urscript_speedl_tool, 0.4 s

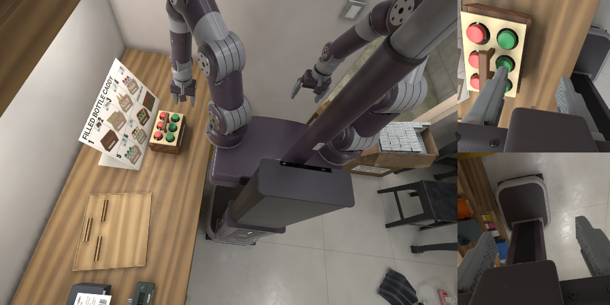R 406 686 596, 0 100 0, 99 0 -11, 94. L -99 775 592, -1 100 -1, 99 1 -11, 59. Base. Camera 1019, 11 90 42, 99 -12 0

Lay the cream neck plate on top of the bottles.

speedl(in_tool([0.000, 0.000, 0.000, 0.00, 0.00, 0.00]), a=5) # right
rq_move(0) # right
speedl(in_tool([0.008, 0.015, -0.001, 0.00, 0.00, 0.00]), a=5) # left
rq_move(96) # left
set_base([0.000, 0.000, 0.000])
